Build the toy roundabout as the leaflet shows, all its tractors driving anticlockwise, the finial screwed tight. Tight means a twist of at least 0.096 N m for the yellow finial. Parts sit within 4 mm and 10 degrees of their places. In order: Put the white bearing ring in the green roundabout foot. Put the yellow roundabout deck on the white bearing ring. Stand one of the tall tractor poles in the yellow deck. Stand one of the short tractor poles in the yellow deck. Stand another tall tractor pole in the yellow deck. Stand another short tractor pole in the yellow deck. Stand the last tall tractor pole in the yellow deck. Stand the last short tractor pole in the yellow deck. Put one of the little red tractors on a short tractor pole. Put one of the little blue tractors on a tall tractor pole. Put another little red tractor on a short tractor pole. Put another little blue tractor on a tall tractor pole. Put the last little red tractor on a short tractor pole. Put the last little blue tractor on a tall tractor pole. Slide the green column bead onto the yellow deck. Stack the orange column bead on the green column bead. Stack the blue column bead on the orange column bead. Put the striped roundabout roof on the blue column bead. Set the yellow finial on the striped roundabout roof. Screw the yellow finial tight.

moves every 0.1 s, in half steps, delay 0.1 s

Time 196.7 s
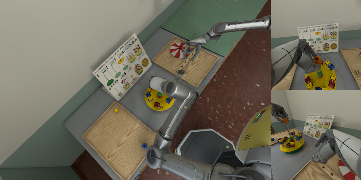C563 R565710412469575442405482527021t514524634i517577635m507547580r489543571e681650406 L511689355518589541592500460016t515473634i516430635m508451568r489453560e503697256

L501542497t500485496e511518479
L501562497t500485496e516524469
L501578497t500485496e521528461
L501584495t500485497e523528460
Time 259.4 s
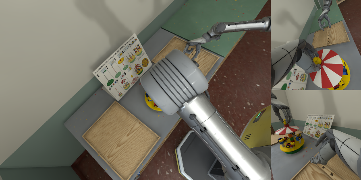C563 R565710413469575442405482527028t513520634i517581636m507547580r489543571e682652405 L511690355501600499479499402027t515471634i525427635m507429635r489457571e510566285

L500500496500502500500t500497500i500503500m499500500
Lt501497500i500503500
L501498497t500501500i500501500
Lt500494499i500502500m500505499
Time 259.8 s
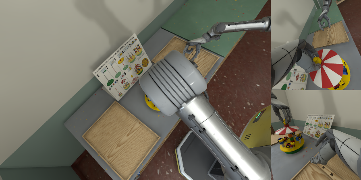C563 R564710412470575442405483527028t513520634i517581636m507547580r489543571e682652405 L511690355501600499478499403024t515469634i525430635m506429635r489457571e509566284

L501498497500504500500t501488497i499505499m500507498r500500497
L502500496500522500500t501491498i500503499m500505499
L503500498502544499500t500490497i500504498m500505498r500500497
L503500498501566497500t501488497m500505498r500500497e358626409
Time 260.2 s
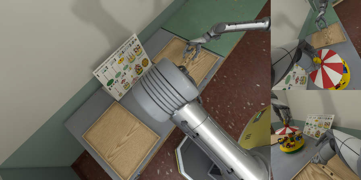C563 R565710413469575442405482527028t513520634i517581636m507547580r489543571e682652405 L512690355501600498467499406022t515469634i525431635m506431635r489457568e505568282

L498500497500582500500t501484496i499504499m500506498r500500497e366668418
L495498496502594499500t501482495m500506498r500500497e406672457
L498498497501600497500t502481494i499506499m500507497r500499497
L502498499501602497500t501483494m500509496r500499497e493608546
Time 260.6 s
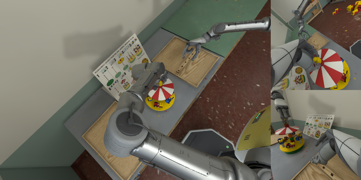C563 R564709412469575442405483527028t513520634i517581636m507547580r489543571e682652405 L511690355499600498413498451020t516466634i525430635m506430635r489456564e479603268

L504500500501602497500t501484495i499509497m500510496r500499497
L505500497499602498500t501484495e536556586
L502498496497602499500t501484495r500499498
L503498498497602499500t501484495e557530589
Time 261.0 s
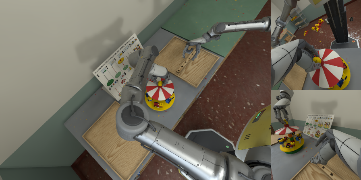C563 R564710413470575442405483527028t513520634i517581636m507547580r489543571e682652405 L511690356499600499403499524020t516467634i526431635m506430635r489455561e484616282

L504498495498602501500t501484495r500498499e560512587
L504498495498602501500t501483495e561502573
L504498495498602501500t501483494i499507498
L504498495499602503500t501483494e549492554
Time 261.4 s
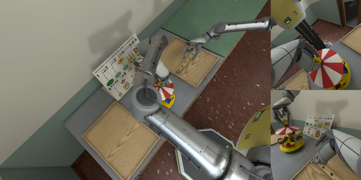C563 R564710413470575442405483527028t513520634i517581636m507547580r489543571e682652405 L511690356500600500445500583020t516467634i526431634m506431635r489453560e495617296

L501498495499602503500t501482494m500508497e545474543
L501498495499586503500t501482495e532478530
L501498495499564503500t501482495
L501498495498536501500t501482495
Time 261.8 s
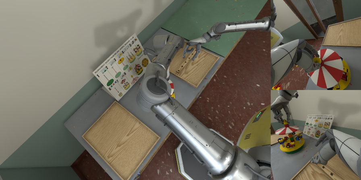C563 R565710413469575442405482527028t513520634i517581636m507547580r489543571e682652405 L511690356499600501504499600020t516468634i526432634m506431635r489453560e500613301

L501498495498514501500t501482494
Lt501481494
Lt501481494
Lt501484496i499505499m500507498
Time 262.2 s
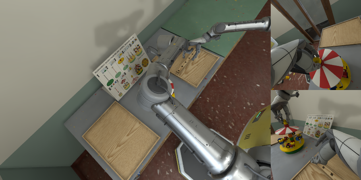C563 R564710413469575442405483527028t513520634i517581636m507547580r489543571e682652405 L511690356498600500511500599020t516468634i526432635m506431635r489453560e500613301

Lt500493498i499502499m500503499
Lt500501500i500500499m500500499
L501498495500498500500i500499500m500499500
L501498495502496499500m500499500
L501498497502480499500t500500499i500498500m500499500e506500506
L501498497500458500500t500501500i500497500m500497500
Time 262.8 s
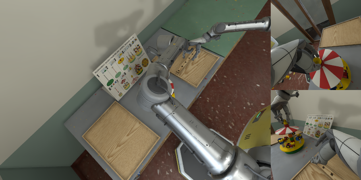C563 R564710412470575442405483527028t513520634i517581636m507547580r489543571e682652405 L511690355499600500507500600024t515471634i526431634m506430635r489453560e500612301

L501498497500430500500t500502500m500497500
L500500496500406500500i500499500m500497500e486512488
L500500496500394500500t500502500i500499500m500497500r500502504
L500498496500390500500i500498501r500501505e464502464
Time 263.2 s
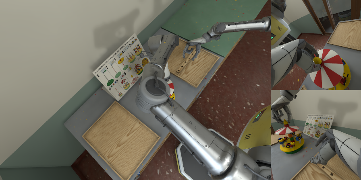C563 R564710413469575442405483527028t513520634i517581636m507547580r489543571e682652405 L511690356498600500461500592028t515472634i526428634m506427635r489453560e498613299

L500498496502390499500i500497501r500501506
L500496496502390499500r500501506e449484432
L500496496502390499500r500501505
L501496497503388498500r500502504e447484413
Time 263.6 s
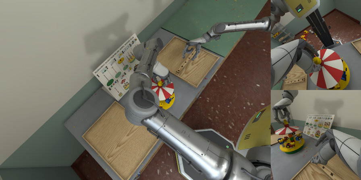C563 R564709412470575442405483527028t513520634i517581636m507547580r489543571e682651405 L511690356498600498403499526032t515473634i526425635m506425635r489455568e486609283

L501498497503390498500
L500496496503390498500e477442427
L502496496503390498500
L507498496503390498500e551364499
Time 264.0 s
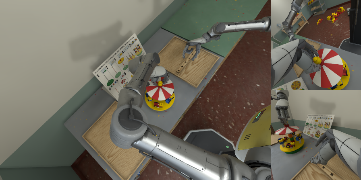C563 R564709412470575442405483527028t513520634i517581636m507547580r489543571e682652405 L511690356500600497415498447032t515473634i526425635m506425635r489457571e482596268

L510500496502392499500
L505496497501392502500
L497494495502408503500
L490492495503430505500e663442597
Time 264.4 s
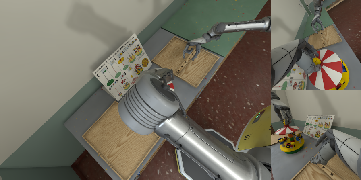C563 R565710412469575442405482527028t513520634i517581636m507547580r489543571e682652405 L513691356504600498478499402032t515473634i526425635m506425635r489457571e512566287

L491496494500458504500e604478563
Le547494530
hold
hold
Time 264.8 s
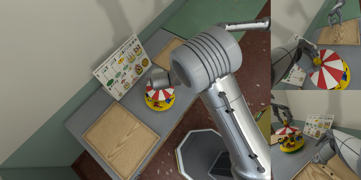C563 R564709412470575442405482527028t513520634i517581636m507547580r489543571e681652405 L511690356503600500504499400032t515473634i526425635m506425635r489457571e524562294

hold
L503498498501500502500
Lt500498500i500502500m500502500
Lt501496500i500504500m500504500
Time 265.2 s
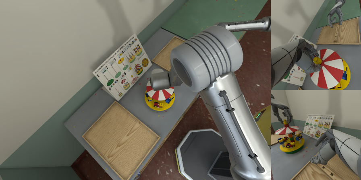C563 R564710412469575442405482527028t513520634i517581636m507547580r489543571e682652405 L511690356502600500504500400032t515473634i526425635m506425635r489457571e526562295

L498498497500502500500i500504500
Lt500497500i500504500m500504500
L500498496t500497500i500504500m500504500
Lt500502500i500504500m500504500
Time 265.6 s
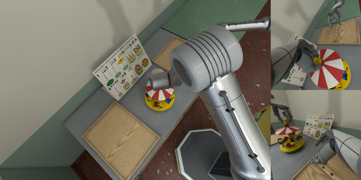C563 R564710412470575442405483527028t513520634i517581636m507547580r489543571e682652405 L511690356501600499503499400025t515470634i526429635m506429635r489457571e525562294

L501498497500502500500i499500500m500504500
Lt500495499i499503499m500501499
Lt501487497i499506498m500504498r500499497
Lt501485497i499507498m500505498r500500497
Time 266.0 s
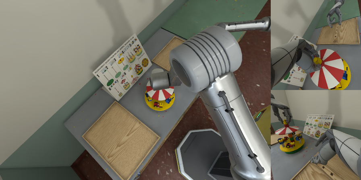C563 R564710413469575442405483527028t513520634i517581636m507547580r489543571e682652405 L511690356501600499502499400022t515470634i525431635m506432635r489457571e525562294

L502498496500510500500t501487497i499507498m500506498r500500497
L502498496500528500500t501488497i499508498r500500497
L503500498501550497500t501488497r500500497
L505502497501570497500t501488497r500500497
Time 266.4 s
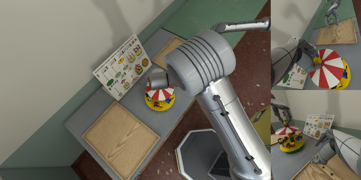C563 R564710413469575442405482527028t513520634i517581636m507547580r489543571e682652405 L511690356501600499488499401020t515468634i525432635m506433635r489456567e513565287

L502502496502580499500t501485496m500506498r500499497e307638376
L498500497502586499500t501482495i499507498m500506498r500499497e330684390
L495498496502592499500t502480494i499507498m500507498r500499497
L500498496501598497500t501480494r500499498
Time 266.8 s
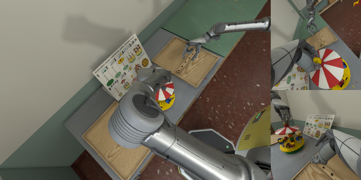C563 R564709412470576442405483527028t513520634i517581636m507547580r489543571e682652405 L511690356499600498433498426020t515468634i526432635m506433635r489456563e481596266

L501498497500600496500t501481494i498509497m500508497r500499498e486624539
L503498498500602496500t501483495m500509496r500499499
L503498498500604496500t501483495i498511497r500499499e535560584
L502498496499602498500t501483495
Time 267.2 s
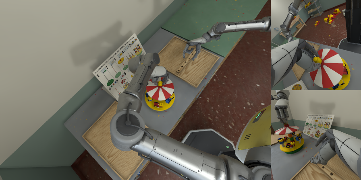C563 R565710413469575442405483527028t513520634i517581636m507547580r489543571e682652405 L511690356499600499402499481019t516467634i526431635m506432635r489454561e479613272

L502498496498602501500t501483495e556524592
L504500495498602501500t501483494e562508591
L504500495498602501500t501483494e562504582
L502498496499602503500t501482494
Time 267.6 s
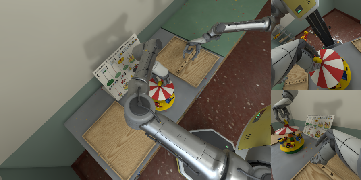C563 R564710413469575442405483527028t513520634i517581636m507547580r489543571e682652405 L511690356500600500422500562019t516468634i526432636m506433635r489454560e492618293

L502498496499600503500t501482495i498509497e552486555
L502498496499586503500t501482495m500508497e545472543
L502498496499564503500t501482495
L501498497498536501500t501482494
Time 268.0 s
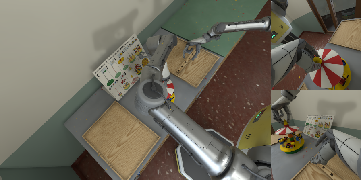C563 R564710412470575442405482527028t513520634i517581636m507547580r489543571e682652405 L511690356499600500477499597020t515468634i525432635m506433635r489454560e499615300

Lt501481494i499509497
Lt501483495i499509497m500507497
L501498495501500502500t500488497i499507498m500505498
Lt500488497
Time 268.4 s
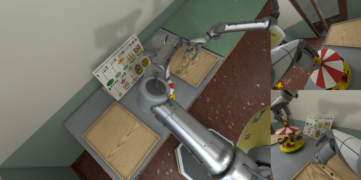C563 R564710412470575442405483527028t513520634i517581636m507547580r489543571e682652405 L511690356499600500488500599020t516468634i526432635m507433635r489454560e499615301

Lt500487497
Lt500487496i499506498
L501498497t500487496
Lt500492498i499504499m500503499
Lt500499500i500501500m500501500
Lt500501500i499500500m500499500
L500498496500498500500t500501500i500499500
L500498496500490500500t500501500
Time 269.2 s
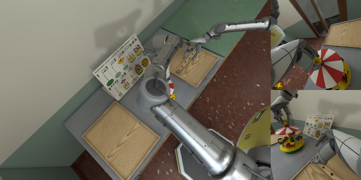C563 R564710412470575442405483527028t513520634i517581636m507547580r489543571e682652405 L511690356498600500487500599023t515470634i526431636m507431635r489454560e499615301

L501498497500470500500t500501500i500499500m500499500e502506503
L501498497502444499500t499504500i500496500m500496500
L500498496502416499500i500494500m500494500r500502504e481504484
L500500496500398500500r500501506
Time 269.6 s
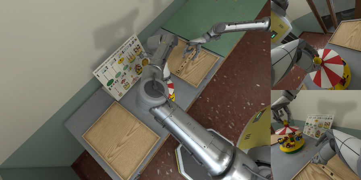C563 R564710413469575442405482527028t513520634i517581636m507547580r489543571e682652405 L511690356498600499450500587030t515473634i526427636m507428635r489454561e497615298

L498498497500390500500r500501507e458496451
L500498496502390499500r500501506
L500498496502390499500t500499500r500501505e450478425
L501498495503388498500i500501500
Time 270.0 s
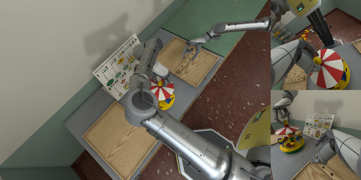C563 R564710412470575442405483527028t513520634i517581636m507547580r489543571e682652405 L511691356498600497403499523034t514474634i526424636m507425635r489456569e487612285

L500496496503388498500e460456419
L500496496503390498500
L501496497503390498500e498414447
L502498496502392499500
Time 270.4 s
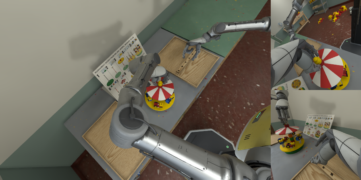C563 R564709412470575442405483527028t513520634i517581636m507547580r489543571e682652405 L511691356500600497417498445032t515473634i526425636m507425635r489456571e482597270

L504498495503394501500e573362523
L510500496502398499500
L509496495502396499500
L495494496502392503500
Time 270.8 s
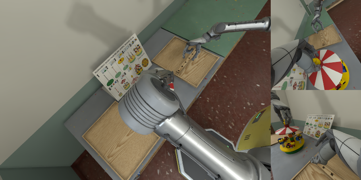C563 R564709412470575442405483527028t513520634i517581636m507547580r489543571e682652405 L513691356505600498479499402032t515473634i526425636m507425635r489456571e509567285

L489490497500412504500
L491494496499456503500
hold
L493500493
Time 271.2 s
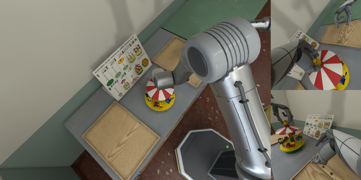C563 R565710413469575442405482527028t513520634i517581636m507547580r489543571e682652405 L512690356504600500519499402032t515473634i526425636m507425635r489456571e532562298

hold
hold
hold
hold
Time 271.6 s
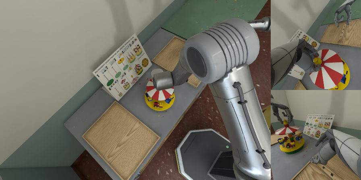C563 R565710412469575442405482527028t513520634i517581636m507547580r489543571e682652405 L512690356503600499519499402032t515473634i526425636m507425635r489456571e534562299

L500500496
L500500496
hold
hold
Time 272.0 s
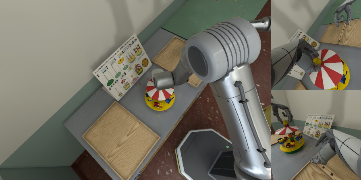C563 R564710412470575442405483527028t513520634i517581636m507547580r489543571e682652405 L511690356504600499519499402032t515473634i526425636m507425635r489456571e534562299

hold
Lt500498500i500503500m500502500
Lt501495500i500506500m500505500
Li500506500
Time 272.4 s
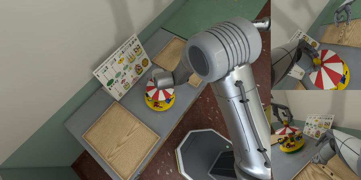C563 R564710412469575442405483527028t513520634i517581636m507547580r489543571e682652405 L512690356503600499519499402028t515472634i526428636m507427635r489456571e534562299

Lt500499500i500506500m500505500
L501498497502502499500t500501500i500506500m500505500
Li500506500m500505500
L500500496500502500500i500507500m501500500
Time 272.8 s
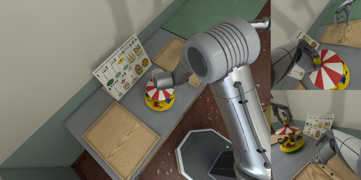C563 R564710412469575442405482527028t513520634i517581636m507547580r489543571e682652405 L512690356504600500518499402023t515472634i526434636m507432636r489456571e533562298

L500498496t501491498i499504498m500502498
Lt502483496i498506497m500506497r500500497
L501498495500504500500t502478493i497509495m499509496
L501498497500522500500t501486496i498507497m500506498r500500497
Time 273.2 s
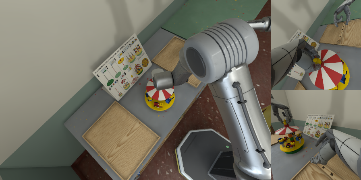C563 R564710412469575442405482527028t513520634i517581636m507547580r489543571e682652405 L512690356504600499516499401020t515469634i526435636m507432635r489456569e532562298

L501498497500544500500t501487497r500500497
L503500498501568497500t501487497i499508498r500500497
L508500498501584497500t501484496m500507498r500500497
L501500497502586499500t501481495i499508498r500499497e285650362
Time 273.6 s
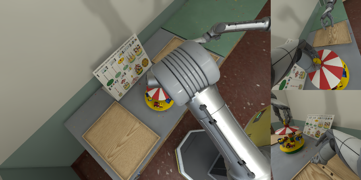C563 R564709412469575442405482527028t513520634i517581636m507547580r489543571e682652405 L513690356503600497478498402020t515471634i525436635m507433634r489456565e515565288

L493500497502580499500t502479493i499508497m500507497r500499497e325684386
L492498495503578498500t502478493r500499497
L499498498502588496500t502479494
L500498500500598496500t501481495i498510497m499508497r500499498e482628532
